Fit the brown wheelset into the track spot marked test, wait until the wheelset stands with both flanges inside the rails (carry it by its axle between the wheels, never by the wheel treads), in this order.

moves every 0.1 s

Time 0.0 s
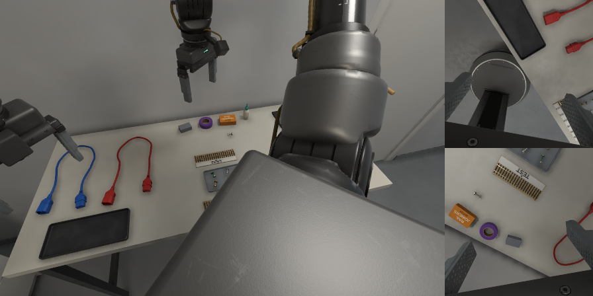C548 R483583379500600500448500415110e541494361 L423576297500600500552500585110e419488233

hold
R500498500 L500498500
R500494500e500494500 L500494500e500494500
R500488500e500488500 L500489499e500488500
R500483499e500482501 L500483499e499482500
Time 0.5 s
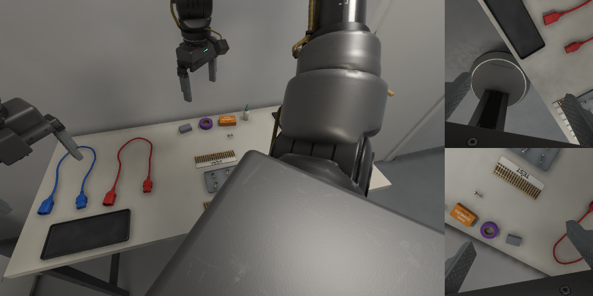C548 R483583379500600500448500415110e541494361 L423576297500600500552500585110e419488233

R500478499e500479500 L500478499e500479500
R500473499e500476498 L500473500e502476499
R500473500e500476498 L500473500e502476499
R500475500e500477499 L500476500e501477500
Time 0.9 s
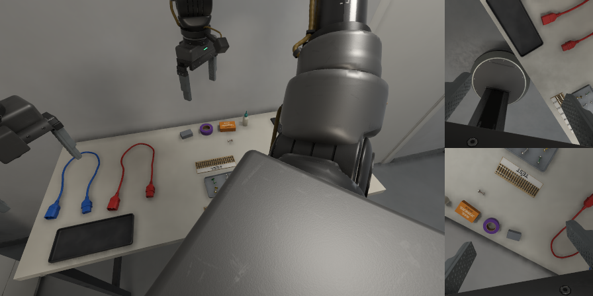C548 R483581379500600500448500415110e541493360 L423574297500600500552500585110e420488233

R500478500e500478500 L500478500e500478500
R500478500e500478500 L500478500e500478500
R500477499e500477500 L500477500e500477500
R500476499e500476500 L500476499e500476500
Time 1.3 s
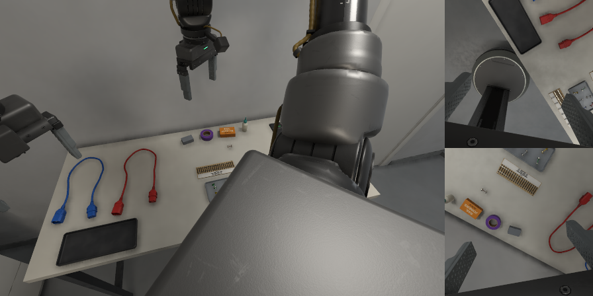C548 R483581379500600500448500415110e541493360 L423574297500600500552500585110e420488232

R500476499e500476500 L500476499e500477500
R500478500e500478500 L500478499e499478500
R500478500e500478500 L500478500e500478500
R500478500e500478500 L500478500e500478500
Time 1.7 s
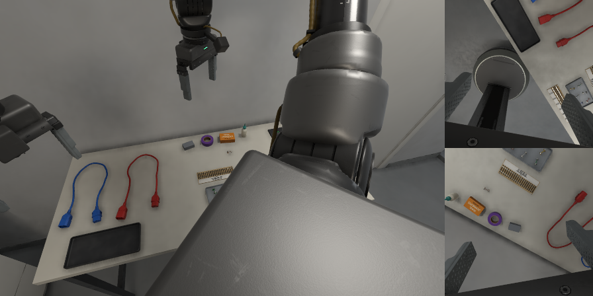C548 R483581379500600500448500415110e541493360 L423574297500600500552500585110e420488233

R500478500e500478500 L500478500e500478500
R500478500e500478500 L500479500e500478500
R500478499e500478500 L500478499e500478500
R500478499e500478500 L500478499e500478500
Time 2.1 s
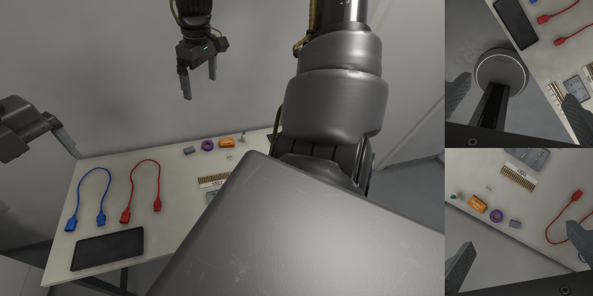C548 R483581379500600500448500415110e541493360 L423574297500600500552500585110e420488232

R500479499e500479500 L500478500e499479500
R500478500e500479500 L500478500e500478500
R500480500e500479501 L500480500e499479501
R500484500e499481503 L500485500e497481502
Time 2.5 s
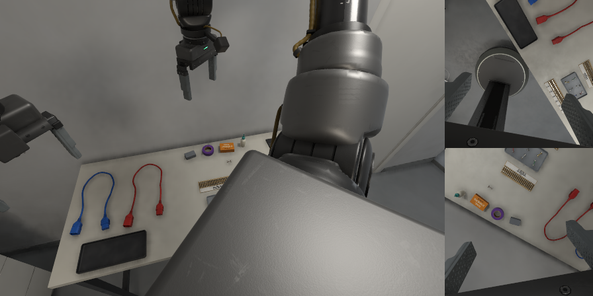C548 R483581379500600500448500415110e541493360 L423574297500600500552500585110e420488232

R500491500e499488503 L500491500e498488502
hold
hold
hold
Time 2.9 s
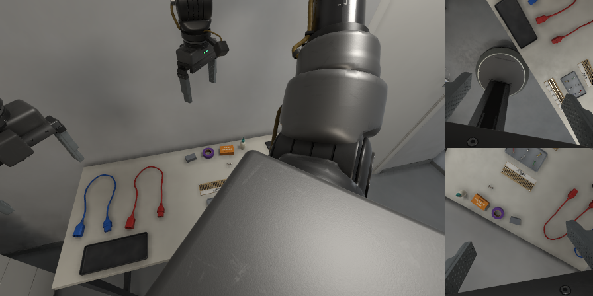C548 R483583379500600500448500415110e541494361 L423576297500600500552500585110e419489233

hold
hold
R501499499500498500500
R501500500500494500500
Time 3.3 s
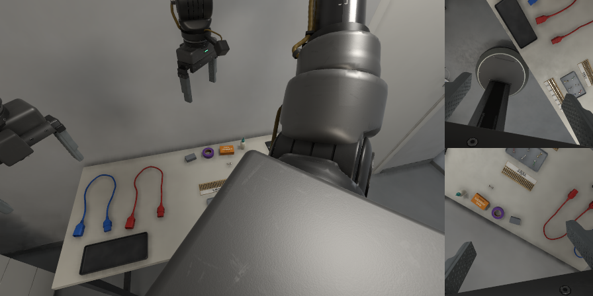C548 R483583379500600500449500414110e541494361 L423576297500600500552500585110e419489233

R503503502500489499500
R505505503499483499500
R507508504499477498500
R508512505499472497500
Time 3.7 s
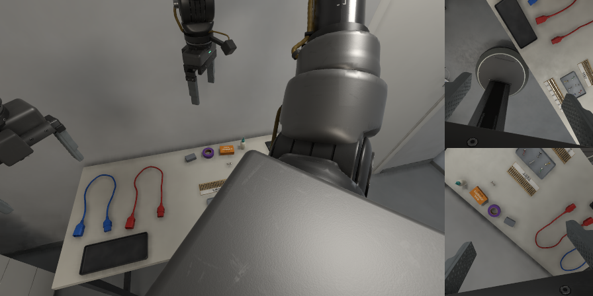C548 R485585380502600499473500404110e541494361 L423576297500600500552500585110e419488233

R509516507500467495500
R510519507500465495500 L500500499
R510520507500464495500
R511522508501464494500
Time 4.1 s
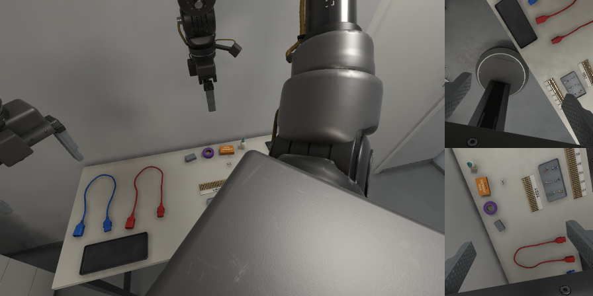C548 R489593383509600501521499402110e537495362 L423576297500600500552500585110e419488233

R510524508502464494500
R510526508503465494500
R510527509504464495500
R510528509505464495500
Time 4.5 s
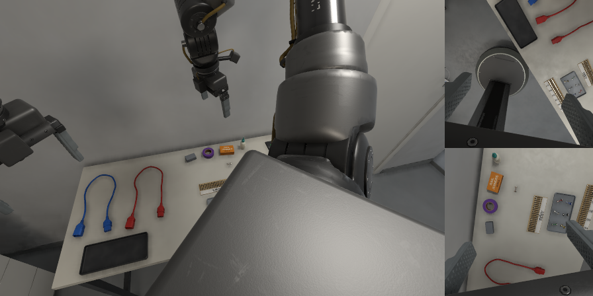C548 R494604387514598512566500425110e532498365 L423576297500600500552500585110e419488233

R509529509505465496500
R509530509505464496500
R508531510506464497500
R508532509507464497467
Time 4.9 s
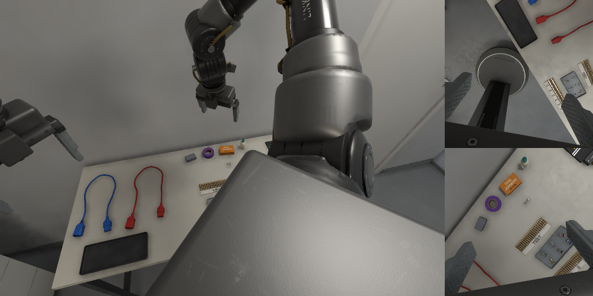C548 R497616391510596525594500465110e531503368 L423576297500600500552500585110e419488233

R507533509508464498500
R506533509508464499500
R507535508508464501500
R506535508508464502500
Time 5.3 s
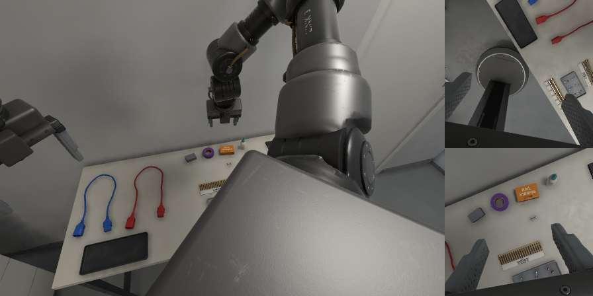C548 R500630394495593537599500514077e540515374 L423576297500600500552500585110e419488233

R506537508508464503500
R506537508508465503500e561551499
R505539506508464504500e555548494
R503538505507464506500e541537492
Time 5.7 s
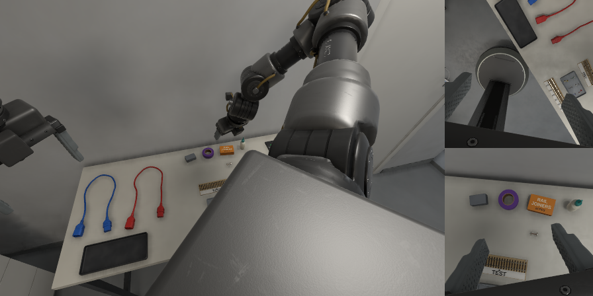C548 R501646397473588538581499559077e561534374 L423576297500600500552500585110e418489233

R502540505506463507500e527533494
R503539505506463508500
R504540504505464509500
R505540504504464509500
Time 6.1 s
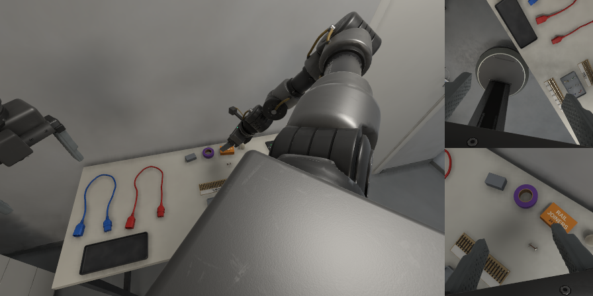C548 R503662399448582524542500591077e571548372 L423576297500600500552500585110e419488233

R506540503503465509500
R506538502503466509500
R506535501501470508500
R504530500500475507500
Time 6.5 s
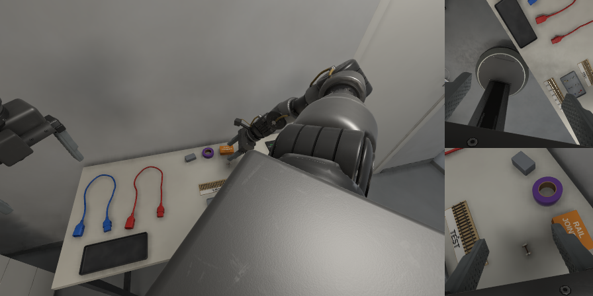C548 R505677400434575499499500600077e576572367 L423576297500600500552500585110e419488233

R503524500500480505500
R502519499500484504500
R502512500500489503500
R501508499500493502500
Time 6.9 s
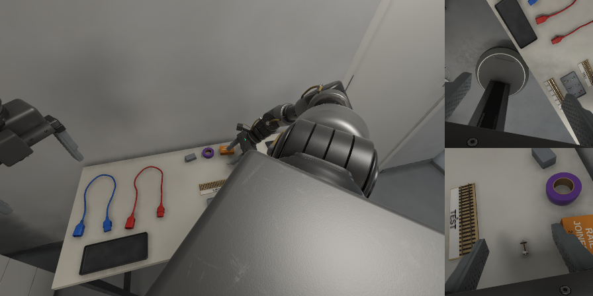C548 R507684399431571485479500598077e571585365 L423576297500600500552500585110e419488233

hold
hold
hold
hold
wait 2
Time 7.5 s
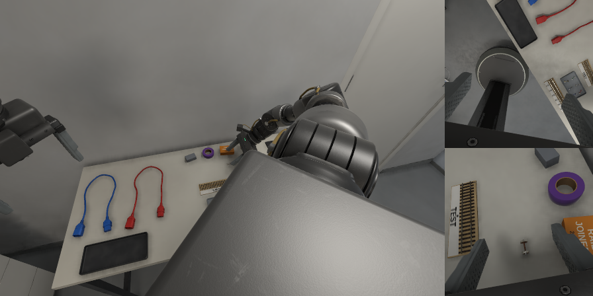C548 R507684399431571484477500597077e569586365 L423576297500600500552500585110e419488233

R499504500500500500460
R498509500500500500460
R496514499499500500460
R496517499500500500460
